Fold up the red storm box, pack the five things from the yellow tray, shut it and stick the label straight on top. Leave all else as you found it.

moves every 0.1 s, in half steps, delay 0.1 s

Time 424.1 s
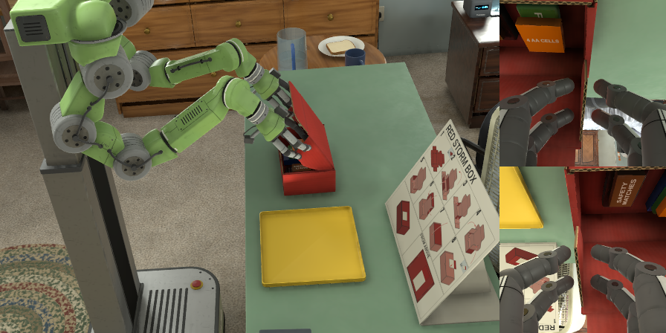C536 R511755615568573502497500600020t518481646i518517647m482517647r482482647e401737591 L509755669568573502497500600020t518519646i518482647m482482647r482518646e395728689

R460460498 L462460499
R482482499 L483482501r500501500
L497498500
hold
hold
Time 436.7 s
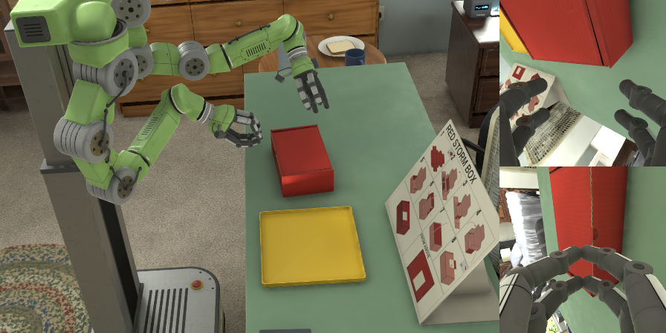C536 R481762643583556506444583496000t518492645i518505646m482506646r482493646e390746576 L527759674529568433528561574074t519545647i518455646m482455646r482545647e435727698

L497498500 B495494500
Rt500502499 B487483500
B478472500
B475468500
B478472500
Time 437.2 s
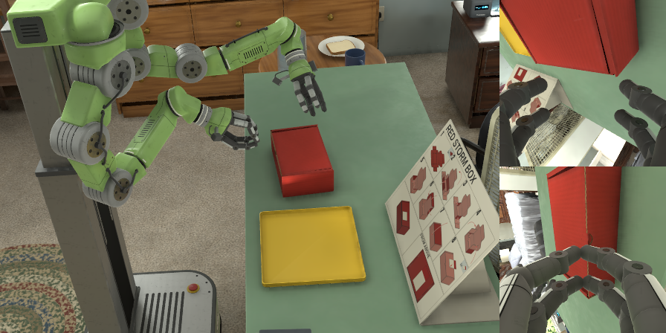C536 R477763639582557505444582495000t518492645i518505646m482506646r482493646e386746569 L524759670529568433528561574074t519545647i518455646m482455646r482545647e430727692

B488484500
hold
hold
hold
R502500503
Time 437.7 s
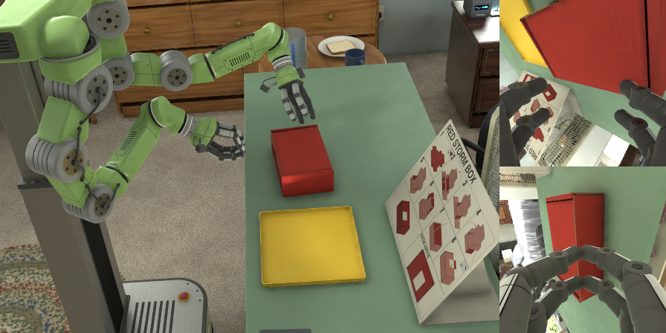C536 R470762629583556506444583496000t518492645i518505646m482506646r482493646e380746562 L516758660529569433528560575074t519545647i518455646m482455646r482545647e424727684

hold
hold
hold
hold
hold
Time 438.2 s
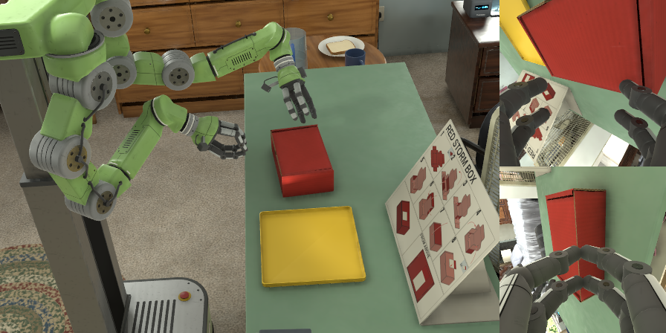C536 R470762629583556506444583496000t518492645i518505646m482506646r482493646e380746562 L516758660529568433528560574074t519545647i518455646m482455646r482545647e424727684

hold
R538490484509510508500i500497499m500497499 L498498504501498502500t500495500i500505500m500505500r500496500
R575482460519520518500t500497500i500504500m500503500r500497500 L494496505502496503500t500490500i500510500m500510500r500490500
R594476448525526523500t500490501i500513501m500512501r500489501 L493496508502496503500t500488500i500512500m500512500r500488500
R593478444525526523500t500487501i500516501m500515501r500486501 L496498508501496504500t500488500i500512500m500512500r500488500
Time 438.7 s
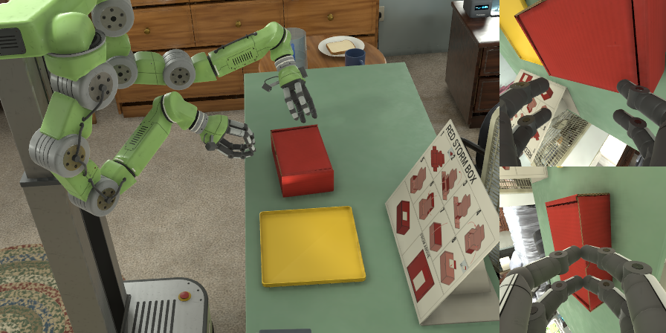C536 R479761626579561504439579505000t518491645i518505646m482507646r482493646e381746567 L517759662529569434526560575065t519541647i518459646m482459646r482541647e424726684

R592480440525528523500 L499500508501494504500t500488500i500512500m500512500r500488500
R587480433527530525500t500496500i500507500m500506500 L499498508504494505500t500488500i500512500m500512500r500488500
R579482425528530527500r500498500 L496498508504496505500t500499500i500502500m500502500r500498500
R567482413531532527500 L495496506502496503500t500491497i500514496m500514496r500486496
R550488404532536526500 L493498508501494504500t500497500i500502500m500502500r500497500
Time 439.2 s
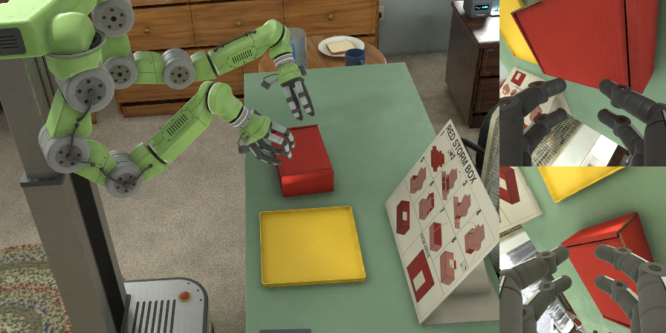C536 R501757610564577503429559538026t518479646i518521647m482521647r482479647e397742580 L517758664529572437521560577032t519524647i518475646m482475647r482525647e424726685

R532492397534542522500t500501500i500499499m500499500r500501500 L493498508502494506500t500496500i500504500m500504500r500496500
R519496393534548514500 L496498508504496505500t500493498i500510497m500511497r500489497
R512496390533550507500i500499500 L496496508502496503500t500480491i500529487m500529487r500470486
R509498390531550504500 L496496508502496503500t500498500i500503500m500503500r500496500
R507498391530550503500 L496498508501496504500t500508504i500490505m500489505r500511505
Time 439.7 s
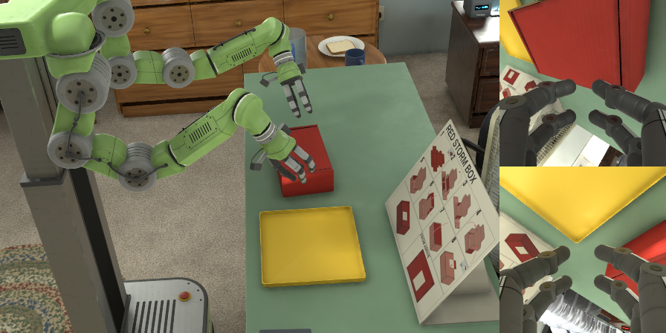C536 R510755584552585506443530577024t518480646i518520646m482520646r482480647e408736577 L516758666529574439515559579006t519512643i518490642m482491642r482509642e424725685

R509500390530552503500 L496498508502496506500t500511505
R509500390530550503500 L496500508504494505500r500509502
R509498390533550500500 L496498508502494503500
R505498391538548496500 L496498508502496503500m500499500
R496500390540544490500 L496496508501496504500i500499500
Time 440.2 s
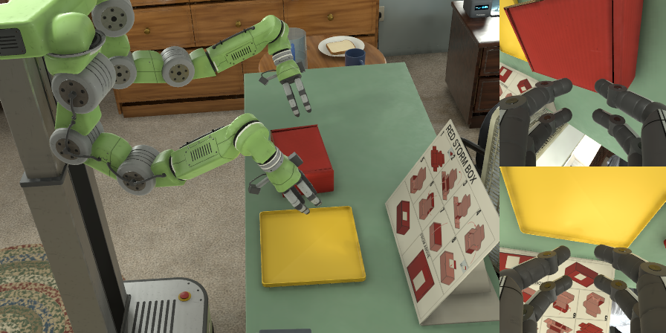C536 R513755556553584507483503598024t518480646i518520647m482520646r482480647e411734570 L515758669529576442509558581022t519520647i518481647m482480647r482519646e424724685

R486502390542540486500 L496498508502494506500
R476504393541538484500 L494498509
R467504394541538484500 L496496511502496503500
R459504398539538482500 L497498510504496505500
R453504400539538482500 L497498510504494505500
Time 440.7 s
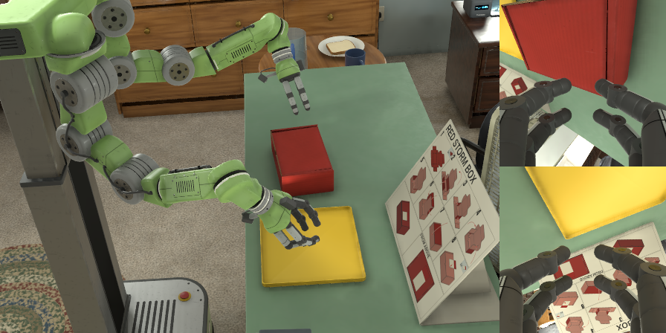C536 R510756528566574516517466592024t518480646i518520647m482520646r482480647e409734561 L515758671528578444504557582023t519520647i518480647m482480647r482520646e424723685

R447506404538536484500 L496500508501494504500
R440506408537534486500 L494498509501496504500
R435506411537532486500 L496498511504496505500
R432506414535532486500 L497498510504494505500
R430508418535532486500 L497498510502494503500
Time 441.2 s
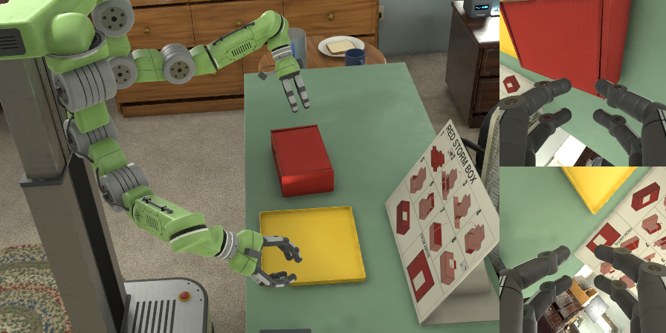C536 R496757503580558516535434566024t518480646i518520647m482520646r482480647e403735555 L514758673527581447497555583023t519520647i518480647m482480647r482520646e424722686

R426508420535532486500 L496498511501496504500
R422506424533532487500 L496498511501496504500
R419508426533532487500 L497498510502496503500
R418508429533530487500 L498498507
R417506430531530489500 L497498502501498502500
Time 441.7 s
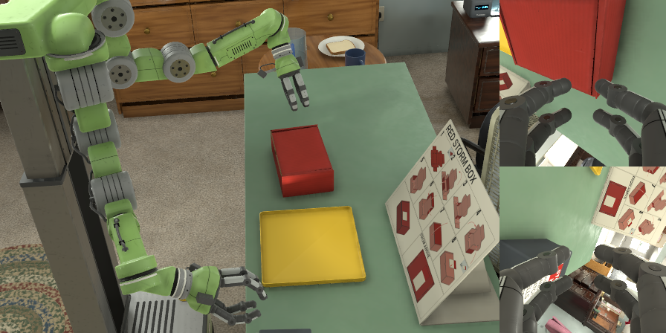C536 R477759482590544508540414531024t518480646i518520647m482520646r482480647e397736550 L514758676526582450492554584023t519520647i518480647m482480647r482520646e425721686

R415506432531528489500
R420508438529526488500 L498500501
R448504462520518493500
hold
R498496501500502500500
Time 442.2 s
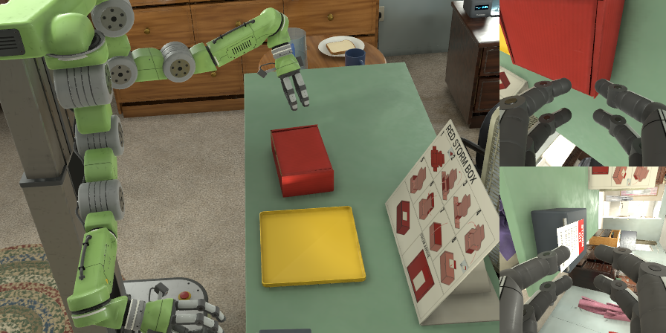C536 R458761465594534497534406499024t518480646i518520647m482520646r482480647e392735544 L514758676526583451491553584023t519520647i518480647m482480647r482520646e425721686

hold
hold
hold
L497498502
hold
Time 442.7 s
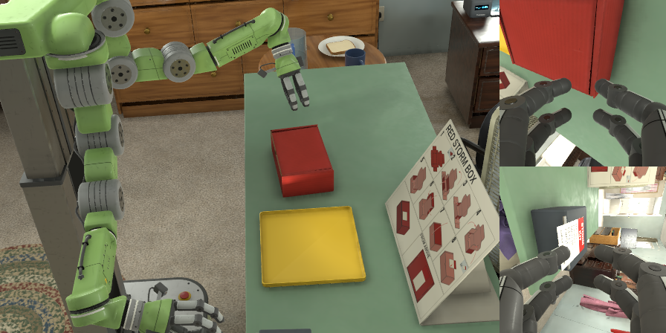C536 R458761465594534496534406498024t518480646i518520647m482520646r482480647e392735544 L514758676526583450491553584023t519520647i518480647m482480647r482520646e425721686

hold
L497498502
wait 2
R512534499
R528568497
R539568498 L498500501
R543544497
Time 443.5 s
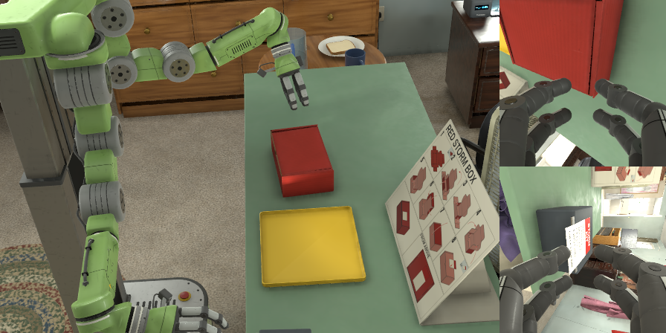C536 R461767465594534496534406498024t518480646i518520647m482520646r482480647e393737543 L514758676526583450491553584023t519520647i518480647m482480647r482520646e425721686

R544524499
R541512501
R524504502
hold
R498498501
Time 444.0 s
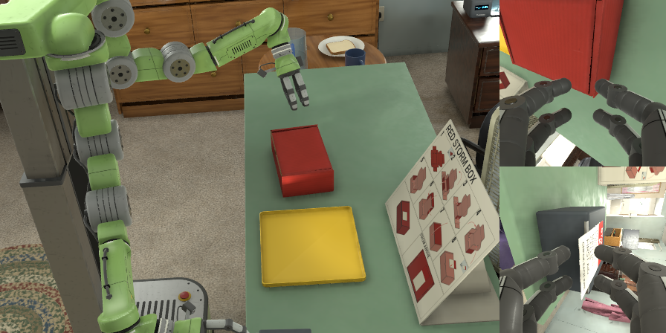C536 R472774464594534496534406498024t518480646i518520647m482520646r482480647e396738541 L514758676526583451491553584023t519520647i518480647m482480647r482520646e425721686

Rt500502500i500497500m500497500r500503500
Rt500504500i500495500m500495500r500505500
Ri500494500r500505500
Rt500504500i500494500m500495500r500505500
Rt500504500i500494500m500495500r500505500
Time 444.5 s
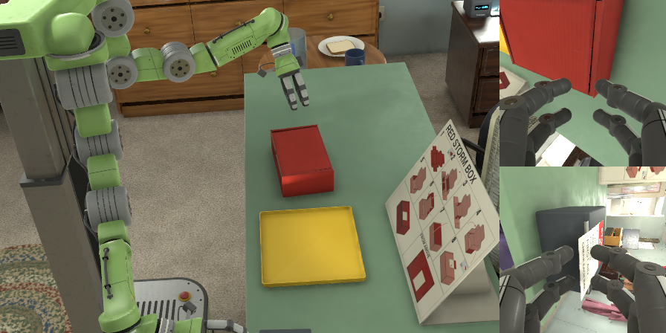C536 R472775464594534496534406498016t518484646i518515647m482516647r482485647e396738541 L514758676526583451491553584023t519520647i518480647m482480647r482520646e425721686

Rt500504500i500494500m500495500r500505500
Rt500504501i500494500m500495500r500505500
Rt500504501i500494500m500495500r500506500
Rt500505500i500495500m500495500r500506500
Rt500506500m500495500r500505500
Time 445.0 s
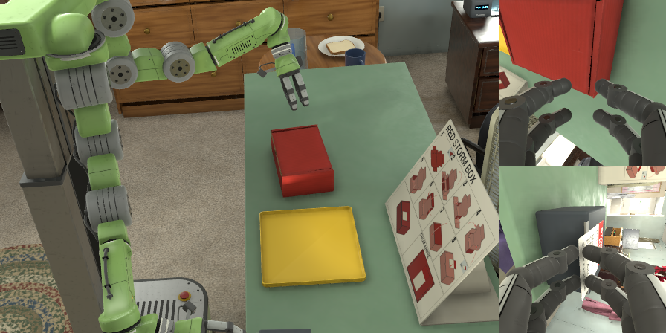C536 R472774464594534496534406498001t518490647i518507647m482509647r482491647e396738541 L514758676526583451491553584023t519520647i518480647m482480647r482520646e425721686

Rt500502499i500496498m500498499r500503498
Rt500502498i500495497m500497498r500504497
hold
Rt500502499i500496498r500504498
hold
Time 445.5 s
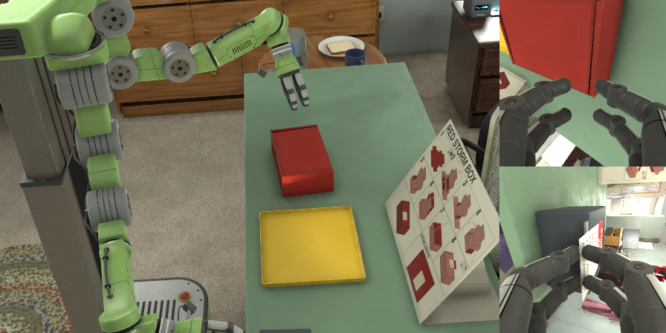C536 R472774464594534496534406498000t518492646i518507647m482507646r482492646e396738541 L514758676526583451491553584023t519520647i518480647m482480647r482520646e425721686

R498496501
R498486501
R503474500
R508466501
R511462501r500503499
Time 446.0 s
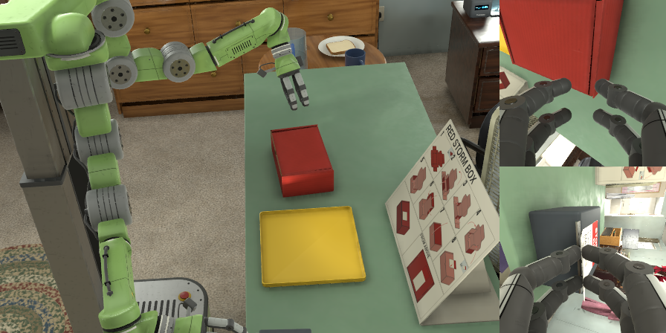C536 R473771464594534496534406498000t518492646i518506647m482507646r482493646e396737541 L514758676526583451491553584023t519520647i518480647m482480647r482520646e425721686

R514456502
R518452501
R524448499
R526444498
R526442501
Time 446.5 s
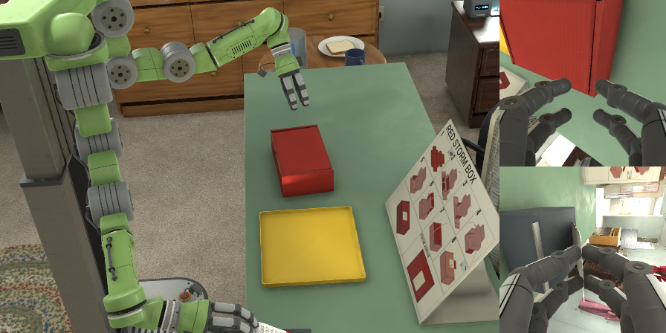C536 R478760464594534496534406498000t518492646i518506647m482507646r482494646e398735541 L514758676526583451491553584023t519520647i518480647m482480647r482520646e425721686

R523444500
R514462502
hold
hold
hold
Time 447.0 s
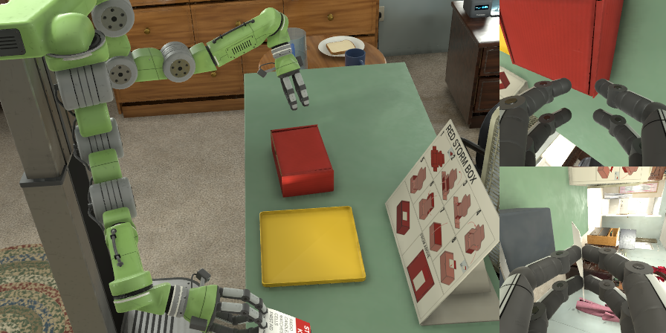C536 R482751464594534496534406498000t518492646i518506647m482507646r482494646e400732540 L514758676526583451491553584023t519520647i518480647m482480647r482520646e425721686

hold
R522494539499498508500
R547488575499496516500
R559484593499496518500
R557484595500496520500
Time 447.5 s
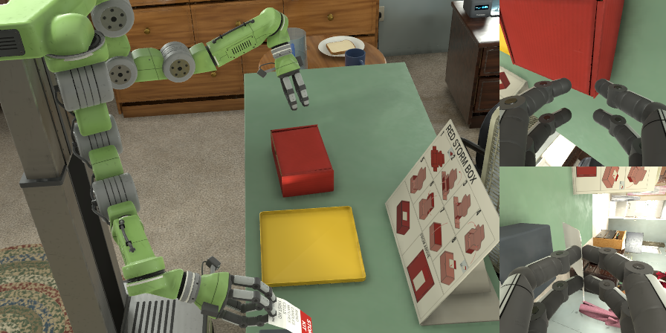C536 R488750473591541497541409499000t518492646i518506647m482507646r482494646e401733544 L514758676526583451491553584023t519520647i518480647m482480647r482520646e425721686

R554486597499494521500
R551486597499494521500
R548488596500494520500
R547488598500494520500
R544490600500494520500
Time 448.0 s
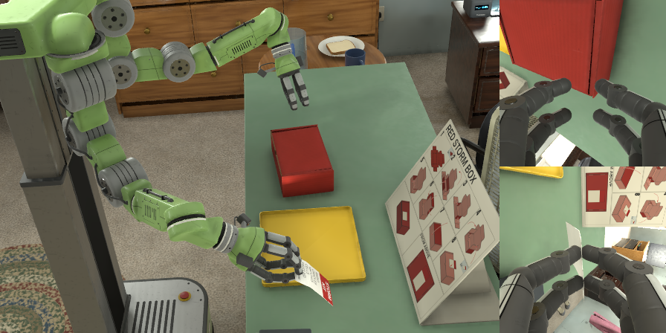C536 R502747498582557500557418502000t518492646i518506647m482507646r482494646e404731556 L514758676526583451491553584023t519520647i518480647m482480647r482520646e425721686

R541490602500494523500
R535490604500494523500
R530490605500494523500
R525492605500496523500
R520492605500494523500e520486523
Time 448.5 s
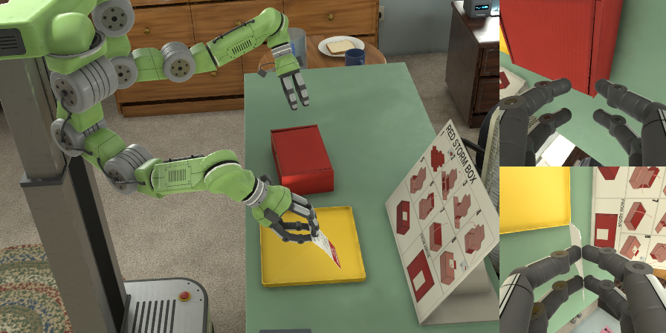C536 R511746525569572503572431505000t518492646i518506647m482507646r482494646e407727563 L514758677526583451491553584023t519520647i518480647m482480647r482520646e425721686

R513494609500494523500e523490520
R508494610501494522500e521492521
R500496608502496519500e515496523
R493496609501496514500e503498528
R487498608e496510528 Le503498500
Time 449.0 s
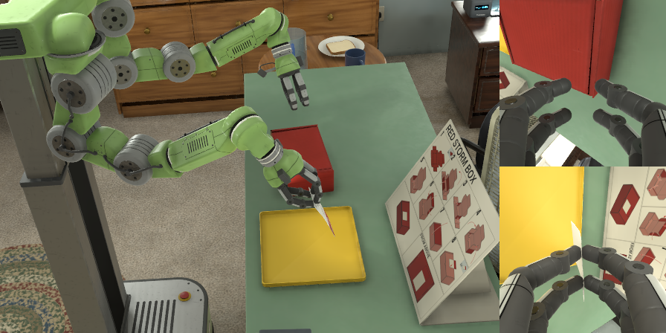C536 R514745553555584505583445508000t518492646i518506647m482507646r482494646e412725569 L514758677526583450491553584023t519520647i518480647m482480647r482520646e425721686

R487496608
R487500608
R487498608
R487500608
R487500608502500499500
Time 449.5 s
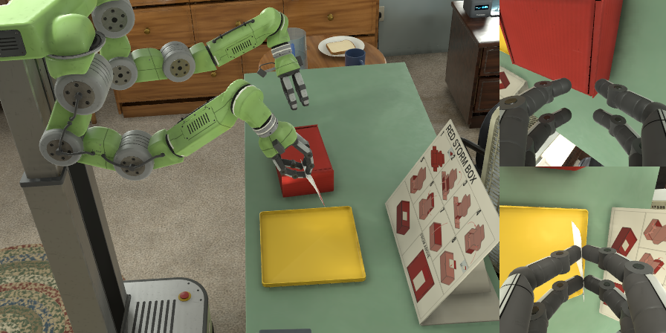C536 R511745581553585505584447509000t518492646i518506647m482507646r482494646e409726576 L514758677526583450491553584023t519520647i518480647m482480647r482520646e425721686

R486502607503500488500
R483506606503498475500
R483514606504498462500
R485522605506500452500
R488532603506500448500
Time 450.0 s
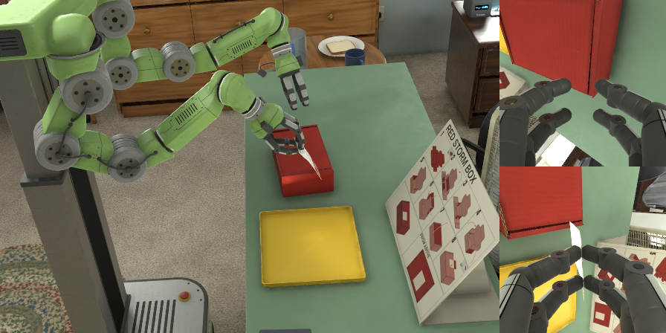C536 R508747609568573506572431508000t518492646i518506647m482507646r482494646e400731580 L514758677526583450491553584023t519520647i518480647m482480647r482520646e425721686

R491538600506498448500
R492542602506498448500
R492540594505498451500
R493526563504498466500
hold
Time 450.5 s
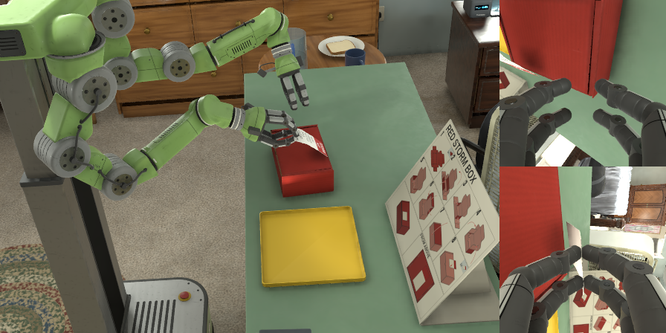C536 R506755634592537509537407505000t518492646i518506647m482507646r482494646e391743578 L514758677526583450491553584023t519520647i518480647m482480647r482520646e425721686

R498500501
hold
R499502496e499488498 L501498492500502500500t500497500i500504500m500503500r500498500
R496514495e496490495 L525500461496510505500t500495500i500506500m500506500r500496500
R492526493e494498495 L550502427494520509500t500495500r500496500
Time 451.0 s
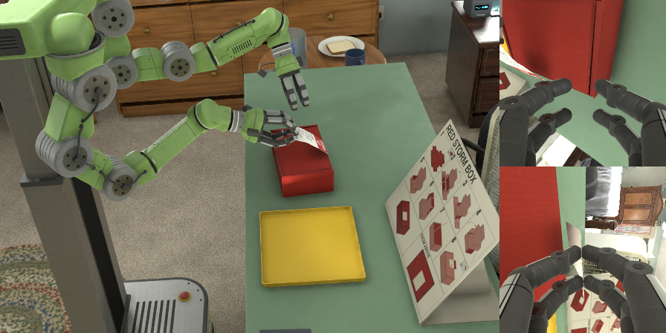C536 R506756635594534510534406504000t518492646i518506647m482507646r482494646e391744578 L514758676525583450492553584020t519518647i518482647m482481647r482519646e425720686

R490534493499500506500e494504495 L556506402491528512500r500496501
R491530494499500511500e498500497 L550506394490530513500t500494497i500510496m500509496r500492497
R486528495499500516500e500496500 L535510390491532514500t500499500i500501500m500501500r500498500
R483528498499500518500 L522514390491532514500i500499500
R486524498498500524500 L498528396493520508500
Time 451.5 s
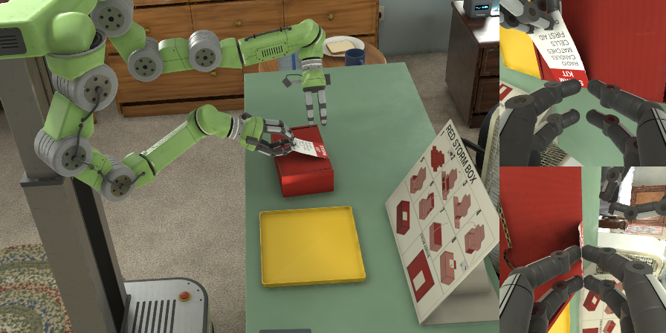C536 R504764634590542509541409504000t518492646i518506647m482507646r482494646e390744577 L526761650501580440506560580007t519512646i518490646m482489646r482512646e446711682

R489522499496500531500i500498499r500501500 L481542409497508502500
R494510499498500527500t500501500i500499500m500499500 L476546445m500499500
R497502500499500521500t500499500i500501500m500501500r500499500 L484532479
R501498502498500517500t500499500i500502500m500502500r500499500 L493524498
R504496502498500514500t500498500i500502500m500502500r500498500 L497520500
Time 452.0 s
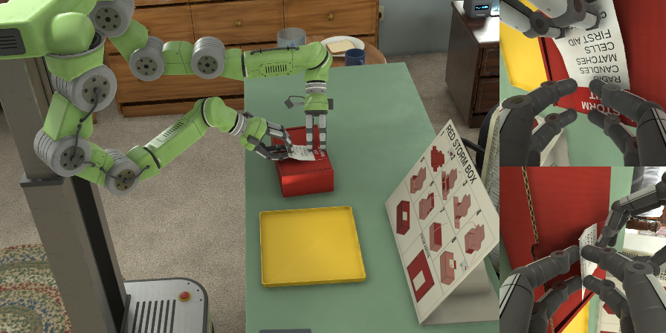C536 R502769634580560508560420506000t518492647i518507647m482508646r482493647e393741580 L523769635495579438509562578010t519513646i518486646m482486647r482514646e450713674

R503494500498500514500t500497500i500503500m500503500r500497500 L497514500
R503496500499500516500t500494500i500507500m500506500r500493500 Lt500504501
R504496499499500516500t500488499i500512500m500511500r500487499 Lt499505502r500505502
R504496499499500516500t500481499i500517500m500516500r500480499 Lt499506502r500506502
R504496499498500514500t500476498i500519500m500518500r500475498 Lt499507502r500507502
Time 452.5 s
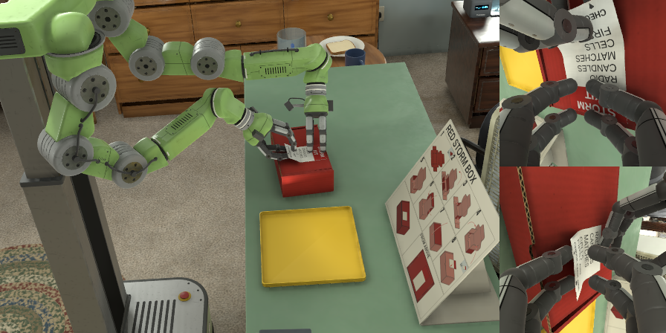C536 R503769635571570507570429507018t518481647i518516647m482516646r482482647e398738583 L524771635496579439509561578008t519510645i518486646m482486647r482510645e449714674

R500494500499500511500t500478498i500515500m500515501r500477498 Lt500508503r500508503
R496496498t500489499m500509500r500480497 Lr500509503
R493498498t500493501r500485498 Lt500509503r500510503
R493498498t500494502i500498500m500498500r500493500 Lt499510503r500510503
R493498498t500499502m500497500r500502501 Lr500511503
